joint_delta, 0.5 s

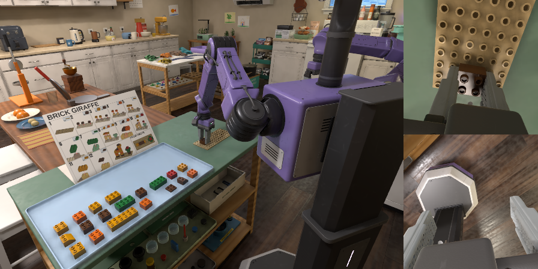R joints 155 70 51 129 79 119 -167, 355 -260 291, 0 0 -100, 0 -100 0, 94. L joints 126 -6 2 90 14 -42 -45, 542 202 30, 1 0 -100, -87 -50 -1, 30. Torso joints 688. Base. Camera -465 564 618, 84 -29 -46, -34 -94 -2

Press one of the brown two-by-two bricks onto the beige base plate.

R496495500496502497500500 L473502499480498500500491 B500500500
